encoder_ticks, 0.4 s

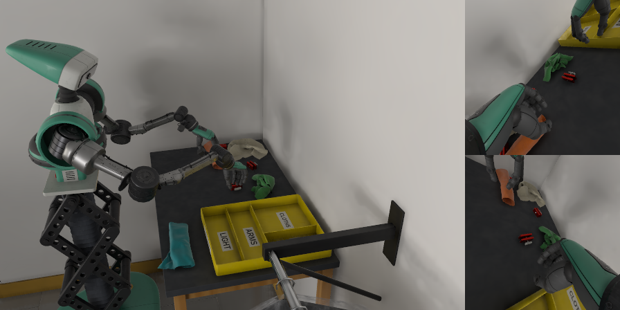R joints 62 30 -63 71 72 -55 -16, 599 -92 108, 1 1 -100, 67 74 1, 22, tips 15 28 125, 21 65 126, 4 65 125, -13 66 122, -28 68 109. L joints 25 28 -20 104 29 -74 9, 537 176 124, 7 -1 -100, -95 30 -7, 26, tips 15 -26 124, 21 -67 125, 4 -68 125, -13 -68 122, -27 -70 109. Torso joints 344. Base. Camera 322 -1633 1069, 16 87 -47, 98 -19 -3
2753,2391,1336,2859,2868,1418,1862,22,15,28,125,21,65,126,4,65,125,-13,66,122,-28,68,109,2337,2365,1815,3234,2384,1202,2150,26,15,-26,124,21,-67,125,4,-68,125,-13,-68,122,-27,-70,109,344,0,0,2048

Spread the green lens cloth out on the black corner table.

2752,2394,1336,2866,2866,1418,1866,22,14,28,125,21,65,126,4,65,125,-13,66,122,-28,68,109,2334,2366,1816,3239,2383,1201,2152,26,15,-26,124,21,-68,125,4,-68,125,-13,-68,122,-27,-70,109,344,51,0,2048
